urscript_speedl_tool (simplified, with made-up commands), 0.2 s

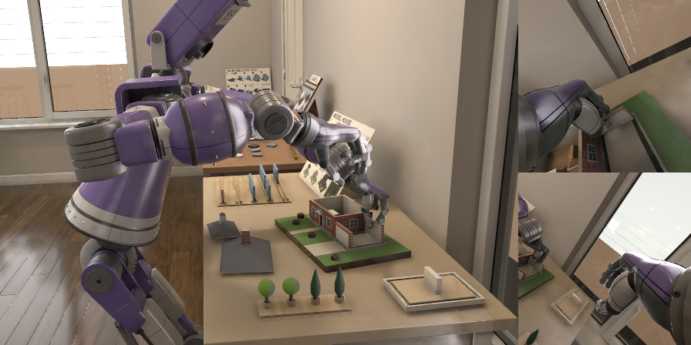R 168 275 968, 38 91 19, 81 -42 39, 34, tips 15 22 124, 24 71 126, 6 71 126, -10 40 66. L 307 529 1349, 3 100 0, -92 3 -38, 5, tips 15 -35 124, 24 -54 126, 6 -56 125, -10 -41 61. Base. Camera 592, -1 27 96, 100 2 0

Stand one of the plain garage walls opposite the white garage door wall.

right: speedl(in_tool([0.000, 0.000, 0.000, 0.00, 0.00, 0.00]), a=5)
right: rq_move(165)
right: set_thumb([0.000, 0.000, 0.000])
right: set_index([0.000, 0.000, 0.000])
right: set_middle([0.000, 0.000, 0.000])
right: set_ring([0.000, 0.000, 0.000])
left: speedl(in_tool([0.007, 0.002, 0.011, 0.01, -0.10, 0.01]), a=5)
left: rq_move(255)
left: set_thumb([0.000, 0.000, 0.000])
left: set_index([0.000, 0.000, 0.000])
left: set_middle([0.000, 0.000, 0.000])
left: set_ring([0.000, 0.000, 0.000])
set_base([0.000, 0.000, 0.00])
